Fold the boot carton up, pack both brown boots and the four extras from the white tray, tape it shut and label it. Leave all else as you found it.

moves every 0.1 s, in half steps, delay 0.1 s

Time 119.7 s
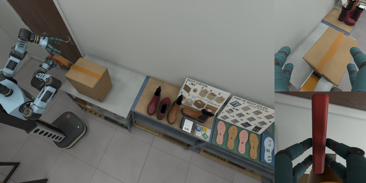C563 R290787478543498590474404510015t520483630i519514630m481513629r481482631e324754392 L343723454570571512517500401110t518563631i519437631m481437631r481563631e249736453

R502576496479500458500i498459469m498459466r498546466e476520517 L559622488498500516500
R500554496485500469500i498459469m498459466r498546466e487526511 L557632484499500510500
R500532496490500483500i498459469m498459466r498546466e500526504 L552642478499500506500e522568516
Ri498459469m498459466r498546466e506522501 L550644476
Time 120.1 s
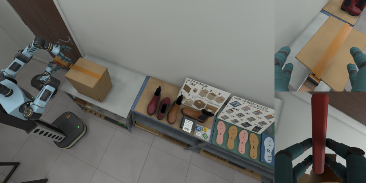C563 R290799478543498590456412519015t520483630i519514630m481513629r481482631e321758395 L353746453564576511517500402110t518563631i519437631m481437631r481563631e254745453

R500502496498502496500i498459469m498459466r498546466 L542640477
R502498496498500496500i498459469m498459466r498546466 L532624480
R501500494498500496500i498459469m498459466r498546466 L520604484
R505502493i498459469m498459466r498546466 L511582489
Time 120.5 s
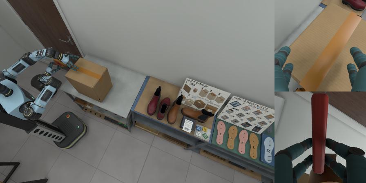C563 R291799478543499590455413520015t520483630i519514630m481513629r481482631e322760394 L360768450564576511517500402110t518563631i519437631m481437631r481563631e256757456

R509506493i498459469m498459467r498546466 L503560494
R513514491i498459469m499459467r498546466 L500540496
R517520490i498459469m499459467r498546466 L498524498
R519524488i498459469m499459467r499546466 L498512496
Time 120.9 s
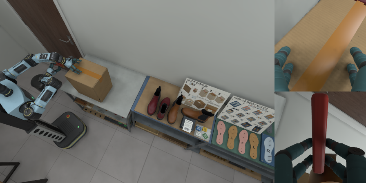C563 R293802477543499590454413521015t520483630i519514630m481513629r481482631e324761394 L361776449564576511517500402110t518563631i519437631m481437631r481564631e256762457

R519524490i498459469m499459466r499546465
R519526490i499459470m499458466r499546466 Lr500499500
R515526494i499459469m499458465r499545466 L504508500r500498500
R511532495i499459469m499457464r499544466e506534499
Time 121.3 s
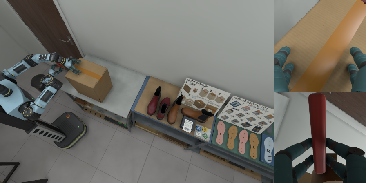C563 R294807476543499590453414521015t519483630i519514630m481515630r481484630e325763394 L360776449564576511517500401110t518563631i519437631m481437631r481565631e256762457

R508538497i499459469m499456464r499543467e506544499 Lr500497500
R508544495i499459469m499456464r499543467e508550497 Le500504500
R508544495i499459469m499456464r499543467e508556495
R504540498i499459469m499456464r499543467e504554496 Lr500496501
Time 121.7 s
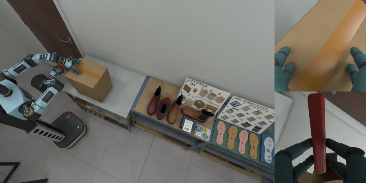C563 R295814476543499590452415521015t519483630i519514630m481515630r481485630e325771394 L360777449564576512517501402110t518563631i519437631m481437631r481564630e256762457

R492530503i499459469m499456464r499543467e496548498 Lr500496502
R477514509i499459469m499456464r499543467e490540501 L500500500
R462492516i499459469m499456464r499544467e481534506 L494486503r500496502
R452474519i499458469m499458465r499545466e473520511 L487462505
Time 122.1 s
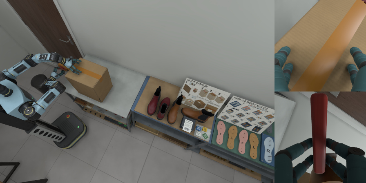C563 R292818477543499590454414521015t520483630i519514630m481514630r481483631e323779394 L361776449563577511517500401110t518563631i519437631m481437631r481563631e256762457

R450456520i499459469m499458466r499545466e473498513 L473424511
R453448515500500498500e477482513 L459390512r500501500
R465442508 L451364515
R476438505 L445350516r500502499
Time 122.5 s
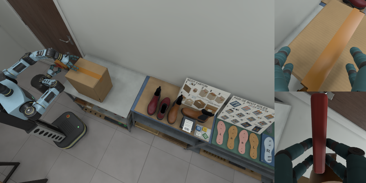C563 R284810481544499590454414521015t520483630i519514630m481514630r481483631e319777396 L355760452564576511517500401110t518563631i519437631m481437631r481562632e254754458

R486430503502500502500 L442346518502500498500e478420486
R492418503505500508500 L433346517501500492500e467424495
R494404501508500515500 L423350514502500486500
R494390499510498521500e517462492 L411356514504498481500
